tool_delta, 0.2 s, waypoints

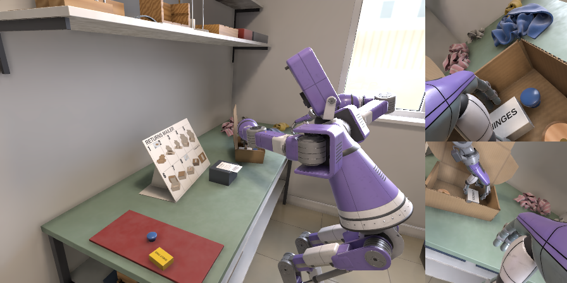R 550 460 1436, -1 100 -1, -80 0 60, 59, tips 15 10 124, 21 84 125, 4 84 125, -12 84 122. L 232 579 1498, -3 100 7, -13 7 -99, 58, tips 15 -10 125, 24 -83 126, 7 -83 126, -10 -41 64. Base. Camera 1410, 1 34 94, 100 -2 0

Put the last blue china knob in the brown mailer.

R500500500500500500501t500500500m500500500r500500500 L498503447500500499496t500496500i500501500m500502500r499500502 B500500500
